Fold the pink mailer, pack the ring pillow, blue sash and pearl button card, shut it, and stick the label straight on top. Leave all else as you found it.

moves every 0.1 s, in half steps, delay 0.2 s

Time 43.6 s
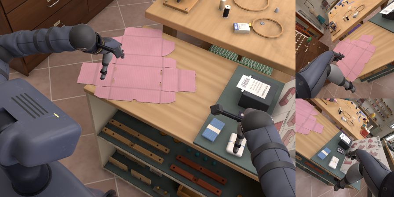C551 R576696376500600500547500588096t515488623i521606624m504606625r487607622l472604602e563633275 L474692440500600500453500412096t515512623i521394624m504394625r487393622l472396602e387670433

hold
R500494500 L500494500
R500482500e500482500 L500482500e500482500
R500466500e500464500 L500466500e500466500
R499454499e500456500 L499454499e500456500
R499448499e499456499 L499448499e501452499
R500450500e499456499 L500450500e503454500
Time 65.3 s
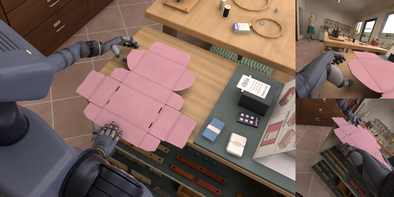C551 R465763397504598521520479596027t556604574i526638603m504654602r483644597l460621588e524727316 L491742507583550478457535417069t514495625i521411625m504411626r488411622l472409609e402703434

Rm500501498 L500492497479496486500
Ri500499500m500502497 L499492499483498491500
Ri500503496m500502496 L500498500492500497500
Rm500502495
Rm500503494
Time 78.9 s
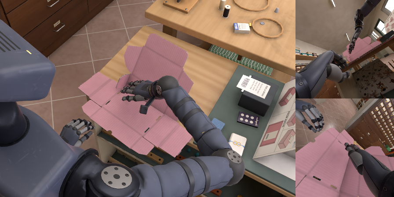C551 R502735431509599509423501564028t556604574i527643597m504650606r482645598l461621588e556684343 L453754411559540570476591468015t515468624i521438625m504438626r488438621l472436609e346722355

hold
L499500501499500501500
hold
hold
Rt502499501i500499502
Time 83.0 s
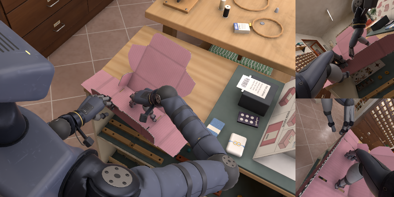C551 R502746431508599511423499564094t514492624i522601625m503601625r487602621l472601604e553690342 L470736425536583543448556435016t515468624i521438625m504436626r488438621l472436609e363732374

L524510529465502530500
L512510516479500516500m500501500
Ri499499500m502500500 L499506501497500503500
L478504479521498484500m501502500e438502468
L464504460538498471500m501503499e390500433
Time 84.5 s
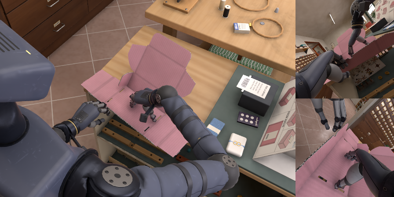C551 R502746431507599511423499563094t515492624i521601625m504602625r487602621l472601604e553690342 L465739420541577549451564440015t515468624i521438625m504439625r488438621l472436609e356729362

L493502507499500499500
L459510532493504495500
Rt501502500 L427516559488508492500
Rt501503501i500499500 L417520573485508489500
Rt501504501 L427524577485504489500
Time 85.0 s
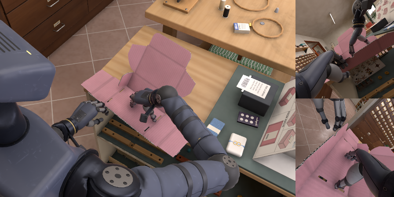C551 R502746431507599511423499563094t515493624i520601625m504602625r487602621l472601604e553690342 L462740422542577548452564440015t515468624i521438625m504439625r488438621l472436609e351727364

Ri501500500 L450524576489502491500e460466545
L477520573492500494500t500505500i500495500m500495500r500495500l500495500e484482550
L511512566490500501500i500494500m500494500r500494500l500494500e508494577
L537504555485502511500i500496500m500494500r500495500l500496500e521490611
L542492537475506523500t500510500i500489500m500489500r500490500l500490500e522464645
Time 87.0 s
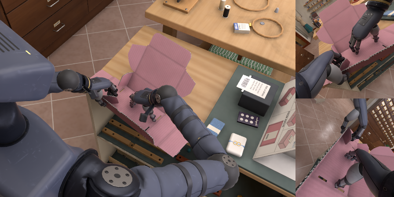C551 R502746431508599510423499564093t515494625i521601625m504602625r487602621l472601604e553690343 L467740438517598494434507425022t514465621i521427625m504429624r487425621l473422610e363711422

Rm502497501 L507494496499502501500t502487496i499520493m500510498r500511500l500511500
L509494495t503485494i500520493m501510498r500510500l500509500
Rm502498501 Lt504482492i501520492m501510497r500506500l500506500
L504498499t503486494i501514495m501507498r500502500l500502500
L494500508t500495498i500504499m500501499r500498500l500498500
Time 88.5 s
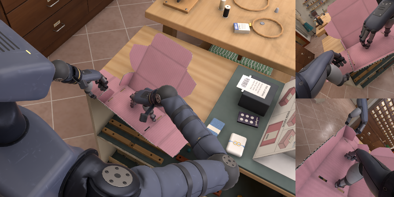C551 R502746431508599511423499564091t515495625i521601626m504601626r487602621l472601604e553689343 L456739448516598493434505425038t514477623i520422625m503425625r487423622l473421610e352703424

Lt500501500
Li500499500
R500504497 L498490504503502500500t500500501r500503500l500503500
R503468497496502498500 L488452511513508499500t501491499i500504500m500502500
R506426500497506500500t501501500m501500501e518460505 L479422516521512497500t500497500i500503500m500503500l500502500
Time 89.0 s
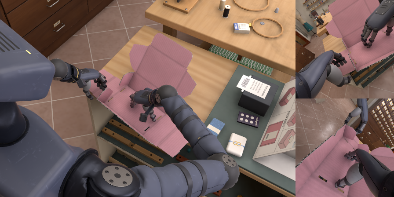C551 R502746431508599510423500564091t515495624i521601626m504601625r487602621l472601604e553689343 L456739449516598492434505425045t515483624i521423625m504423625r487422622l473420610e351703424

R507402502500508500500t500498500i500501500m499500500 L482426513520512495500t501487498i500507500m500504500
R513410491500510500500t499502500i500497500m498496500r500495500l500496502 L487452506511508498500t500501500i500499500m500499500
R528438469501524504500i500498500 L496478504t500503500i500499500m499500500
R545464443500542508500t499508500i500494500m499492500r500490500l500493503 L506494492503502500500t499502501i500503500m500504500r500505500l500503500
R556484419499550511500t500503499i500497498m500496499r500494500l500496502 L525500453509502498500t500499501i500504500m500504500
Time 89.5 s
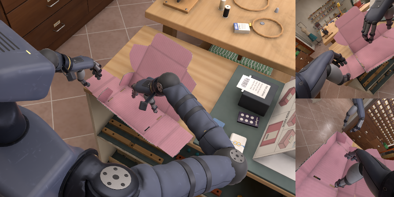C551 R504727430508599509428500570087t515496625i521598627m504599626r487600621l472599605e559680339 L452724453519598505428517432034t515475623i521427625m504425625r487425622l473423610e346694426

R561494409501554513500t500507500m500492500r500491500l501493503 L542502416513502496500i500504500m500504500
R559498408504554513500t500510500i500499498m500489500l501491502 L551500399514500495500t500495499i500502500m500501500l500503500
R555502412504554513500t500512500i500494499m500488500r500491500l500490501 L553500400516500494500t501486497i500507499m500504500
R542512421508558512500t500510500i500489500m500488500r500488500l500489500 L549502406516502494500t500496499i500502500m500501500e568564473
R527524432514558509500t500509500m500488500r500488500 L543508420513502496500t501491498i500505499m500503499
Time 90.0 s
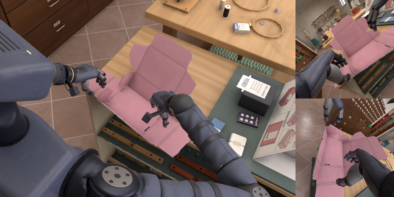C551 R518723410502600508465493593071t515505625i521592626m504589625r488589621l473589609e565677314 L460724438521597513428524435030t515476624i521430625m504429625r487430622l473426610e354704424

R508534444521556505500t500509500i500489500m500488500r500488500l500489500 L530520456t499508502i500496501m500499501
R495540456524554502500t500509500i500488500m500494500r500495500l500494500 L519532488501500499500m500499501
R489546464527554503500t500509500i500488500m500490500r500489500l500488500 L514538506
R487548465530556503500t500510500i500487500m500495500r500489500l500495500e470564479 L511542512
R489540470525548504500t500506500i500494500m500495500r500495500l500495500 L512544513
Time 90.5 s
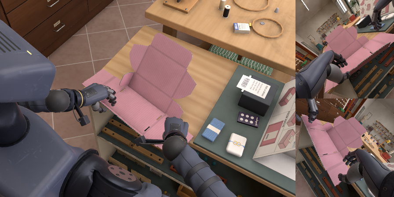C551 R524731392503597525522475594036t515521625i521574626m504571625r488573621l472573609e560681288 L470728422525595521429533438027t515473624i521431626m504431626r487430622l473428610e366717416

R494520484513526502500t500505500i500493500m500495500r500496500l500496500 L513546515
Rt500503499i500497499m500498500 L511540512t500494500i500506500m500506500r500505500l500505500
Rt501515495i500491497m500495498 L504522507
Rt500505499i500497499m500498499 Lt500494500i500506500m500506500r500505500
Rt501511497i500494499m500496499 Lt500495500i500506500m500506500r500505500l500506499
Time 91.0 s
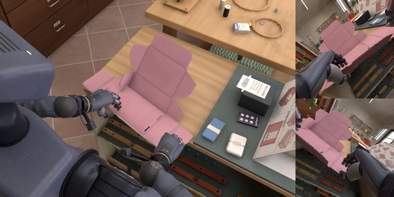C551 R522737387510592537546463581017t515531624i521562625m504563625r487563622l472565609e556689287 L473740425525595521429532438024t515473625i521433626m504433626r487432622l472430610e365719414

Rt502514495i500492498m500496499 Lt500495500i500506500m500506500r500505500l500506500
Rt500494502i500503501m500501501 Lt500495500i500506500m500506500r500505500l500506500
Lt500495500i500507500m500506500r500505500l500505500
Rt499488504 Lt500495500i500507500m500506500r500505500l500506500
Lt500495499i500507499m500506499r500505500l500506500
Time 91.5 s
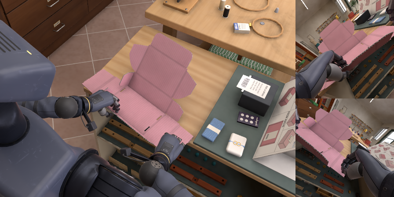C551 R522738387510593537546463581003t516541622i521557624m504560624r487563622l472564609e556689287 L473740426525595521429533438007t515465625i521442626m504442626r487440622l472439610e365719414

Lt500496500i500503499r500505500l500506500
Lt502485494i499510496m500504498r500509500l500508500
Lt504469485i498517492m501507496
Lt507458473i498525487m501511493
Lt506460475i499525487r502507497
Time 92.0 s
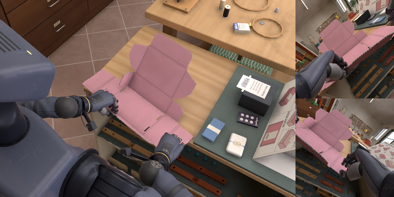C551 R522738387510593537546463581014t515532625i521561625m504561625r487563622l472564609e556689287 L473740426525595521429533438000t515462625i521447626m504448626r487448622l472447610e365719414

Lt506460476i501526487m500512494r502508496
hold
Lt505461476m501511494
hold
hold
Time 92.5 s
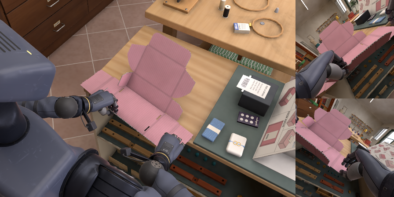C551 R522738387510593537546463581014t515532625i521561625m504561625r487563622l472564609e556689287 L473739426525594521429533438000t516460624i521447626m502449625r487451622l472451610e365719414

L504502499500494500500
L509500498500488500500
L512500495499486501500e529514490
L510502496499486501500
L510502496500486500500
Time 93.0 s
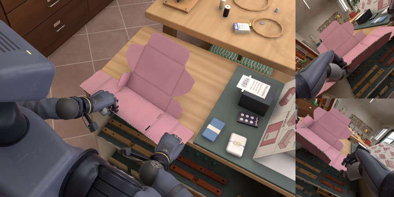C551 R522738387510593537546463581014t515532625i521561625m504561625r487563622l472564609e556689287 L474739425524594523432533435000t516460624i521447626m503449625r487451622l472451610e369721412

L509502498500488500500
L507500499500490500500
L507500499500492500500
L504502499t503460476
hold
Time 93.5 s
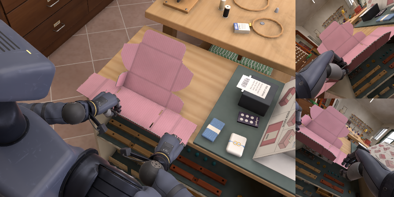C551 R522738387510593537546463581014t515532625i521561625m504561625r487563622l472564609e556689287 L476739425522594525439533428000t516460624i521447626m503449625r487452622l472451610e374724410

hold
R498522504523504495500
R495544507544508492500
R483546508543506493500
R468530516527506494500
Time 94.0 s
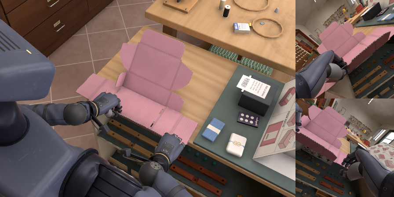C551 R522741388513588546547453575015t515532625i521561625m504562625r487563622l472564609e552694284 L477739425521594525440533427000t516460624i521447626m503449625r487452622l472451610e375724409

R459518524513508496500
R454508526504508499500 Lt502461476m501509495
R462504521
R483500511
R497500503
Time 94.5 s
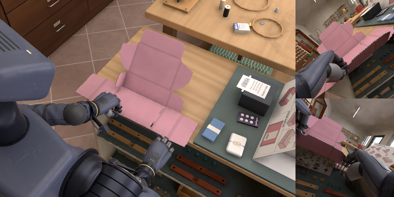C551 R514746393519577560549439562015t515532625i521561625m504562625r487563622l472564609e543707287 L477739424521594525440533427000t516460624i521447626m503449625r487452622l472451610e375724409

Re505498506
hold
hold
hold
R516500526497500503500
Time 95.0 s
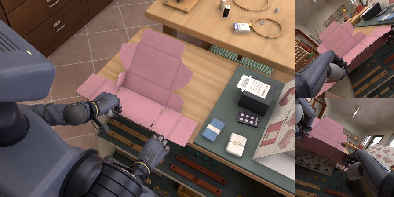C551 R512746394520577560549439562015t515532625i521561625m504562625r487563622l472564609e542710289 L477739424521594525440533427000t516460624i521447626m502449625r487452622l472451610e375725409

R529502552491500505500t500496500i500504500m500504500r500503500l500504500
R527496556475496514500t500488500i500512500m500512500r500511500l500511500
R515486546461492522500t500497500i500503500m500505500r500503500l500503500e536474557
R501476537456490526500t500492500i500510500m500509500r500508500l500508500e539468567 Lt501462477i498528485
R487474533455490528500t500490500i500515500m500510500r500510500l501510500
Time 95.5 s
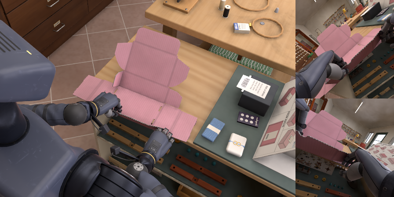C551 R516747402515584553552448568022t515528625i521565625m504566625r487566622l472568609e545709295 L477739425521594526440533427000t516459624i521446626m502450624r488454621l472451610e375725409

R472474534459492524500i501518500r500511500l500511500
R457476536468492518500i501514499
R450484535481494512500i501508499
R451492529493498504500t500504500i500499500m500495500r500495500l500496500
R465498518i500489501
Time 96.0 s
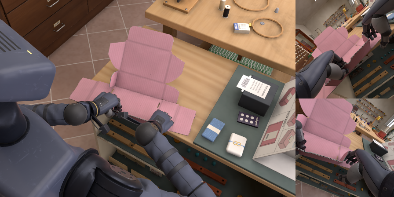C551 R511741411491598520553488584051t515515625i521584625m504579625r487579622l472581609e550705316 L477739425521594526440533427000t516459623i520446626m503450624r488455620l472451610e375725409

R483498508499500501500i500498501m500495500l500496500 Lt499462477i498529484r500502499
R493498504t501510498i500495500m500500499r500500499l500499500
R494498503t501521495i500492499m500498499r500501500
R491500502499500501500t503532490i500483498m500494498l500501500e501496510
R491498502t503533486i500480497m500491498e499496511
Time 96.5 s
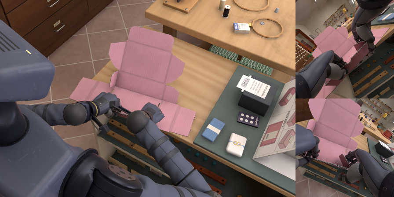C551 R503739416489598516552492585040t516523624i521581625m504575625r487575621l472577609e546708325 L477739425521594526440533427000t516459624i521446626m503450624r487455620l472451610e375725409

R493498504t503521490i500487497m500494498
R493496504499500501500t504520491i500484495m500489498r500492500l500492500
R493496504i500486495m501488497 Lt498463477i498531483
R491494505499498501500t504518492i499484495m501486497r500491500l500490500
Rt505521489i499484495m501486496r500493500l501493500
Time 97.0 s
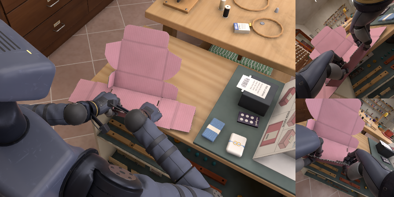C551 R501740416488598514553494585005t515547617i521565623m504568623r487575622l472577609e546708327 L477739425521594526441533427000t516458623i521445626m503450624r488455620l472451610e375725409

R496496501t504517492i499489497m500490497r500496500l500497500
R506498495t502506497i501497499m500498499r500500499l500502500
R516498488t501501499i501500499m500501499r500502499
R528498483t500500499i501502499m500502499r500503500l500505500
R536500480t499499499i500503500m500503500r500505500l500505500 Lt497464478
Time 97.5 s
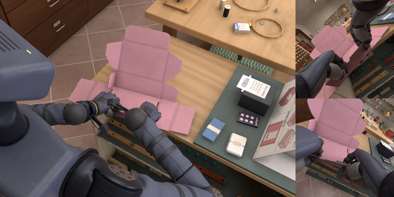C551 R501739416488598513552495585003t514546619i520563624m504565624r487567622l472567609e546708327 L476739425521594526441533427000t516458623i520445626m502450624r487455621l472451610e375724409

R541500479t499498499i500504500m500505500r500505500l500505500
R544502476t500486502i500509501m500509501r500509500l500509500
R544500476t500479505i500513502m500509501
R539500478t501479505i500509502m500506501r500504500
R523500487t500485503i500503501
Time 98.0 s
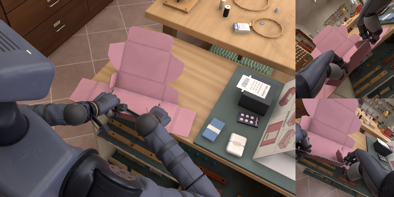C551 R510739410487598513552495585014t514541619i521568623m504571624r487574622l472575610e551704317 L477739424521594525440533427000t516458623i520445626m502450624r487454621l472451610e375725409

Rt500492501
R501500501t500495500
Rt501497500m500501500
hold
Lt496464478i498532482r501502499
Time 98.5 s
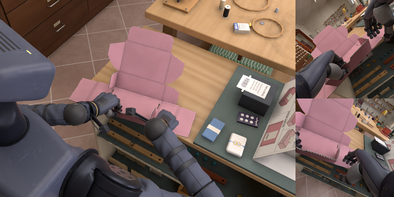C551 R516739407487598513552495585043t514518624i521577625m504577625r487578622l472580610e554701312 L477739424521594525440533427000t516458623i520445626m502450624r487454621l472451610e375725409

R521502514501494504500t500496500i500504500m500504500r500504500l500503500e511482498
R556502541501484513500e526462495
R584500562502478520500t500492500i500509500m500508500r500508500l500508500
R592498571503476524500t500493500m500507500r500507500l501504500
R583498579506482522500t500496500i500504500m500503500r500504500l501503500
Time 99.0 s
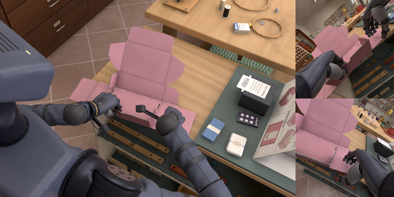C551 R523739413481597512545498589052t515514624i521580625m504581625r487581622l472583610e556697312 L476739424521594526440533427000t515458623i520445626m502450624r488454621l472451610e375725409

R568500589508490517500
R554506594506496513500
R548508600505500512500l500501499
R544508604505502512500l499502499
R544510604507500510500l499501499
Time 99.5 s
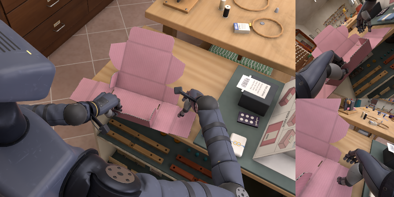C551 R542740435463592513535501594062t515509624i521585625m504585625r487586622l473588610e558693324 L477739424521594526440533427000t515458623i520445626m502450624r488454621l472451610e375725409

R523510587505500509500t500498500i500501500m500502500r500501500l500501500
R489508562505502509500
R462506538505502509500
R450506519504500510500e488508511
R454504494504500510500
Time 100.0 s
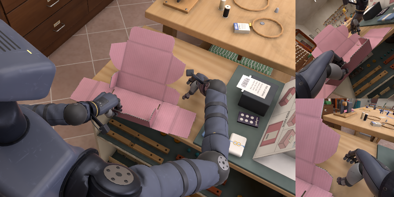C551 R546742458454587517535500594064t515507624i521586625m504586625r487587622l472589609e549694347 L477739425521594525440533427000t515458623i521445626m502450624r488454621l472451610e375725409

R466500466504500510500
R474500451506500519500t502500501 Lt495464479r500501500
R479496454513500535500
R476494468518500546500t502499501
R471492483519500550500 Lt496463478m503510495r501504498
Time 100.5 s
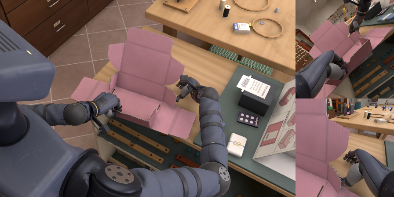C551 R535742451439576523535500594064t514507624i521586625m504587625r487587622l472589609e549700338 L477739424521594525440533427000t515459624i521446626m502449625r487452622l472451610e375725409

R464492493518500549500t501503500i500496500m500495500r500495500l500495500
R458494498515500543500 Li497529483m502509495r502506497
R457494501511500533500t501508499i500495500m500495500r500495500l500496500 Li497528484m499505498r502507496l502502499
R460496501505500517500t500503499i500495500m500495500r500495500l500496500
R466498501503500506500t500503500i500495500m500495500r500495500l500495500 Lt498461477i497526485r502508496
